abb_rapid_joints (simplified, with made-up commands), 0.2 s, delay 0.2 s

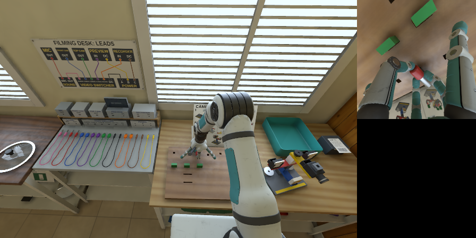R joints -9 54 98 0 28 8, 591 86 827, 0 0 -100, 100 1 0, 29, tips 0 -20 145, 103 -33 138, 15 18 146, -15 19 145, -106 -34 135. Torso joints 772. Base. Camera 25 191 1720, 70 3 -71, 4 -100 0
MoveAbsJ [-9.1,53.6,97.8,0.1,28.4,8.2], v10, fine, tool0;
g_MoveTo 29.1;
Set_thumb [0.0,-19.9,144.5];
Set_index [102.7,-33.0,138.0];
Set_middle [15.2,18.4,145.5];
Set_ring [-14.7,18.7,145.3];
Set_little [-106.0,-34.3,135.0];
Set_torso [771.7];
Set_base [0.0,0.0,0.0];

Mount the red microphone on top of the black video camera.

MoveAbsJ [-7.4,46.2,101.9,0.1,31.7,6.1], v200, fine, tool0;
g_MoveTo 14.5;
Set_thumb [0.0,-12.3,140.4];
Set_index [100.7,-33.1,140.0];
Set_middle [8.1,10.7,140.8];
Set_ring [-7.6,11.8,140.7];
Set_little [-95.0,-31.0,142.1];
